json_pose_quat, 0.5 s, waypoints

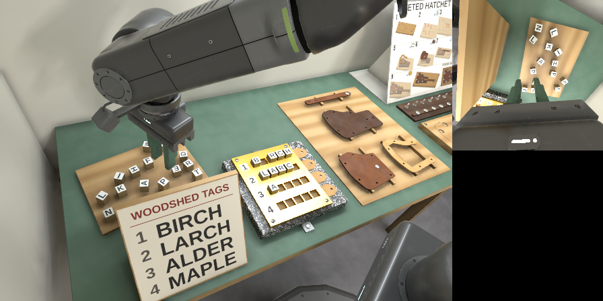R 586 155 133, 0 -1 -100, 100 2 0, 26. Base. Camera 300 381 554, 37 -57 -74, -76 -64 10
{"arm": {"position": [0.586, 0.155, 0.133], "rotation": [0.002, 0.701, 0.714, -0.003], "gripper": 0.026}, "base": [0.000, 0.000, 0.000]}

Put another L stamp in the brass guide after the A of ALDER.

{"arm": {"position": [0.663, 0.252, 0.070], "rotation": [0.002, 0.603, 0.798, 0.001]}}
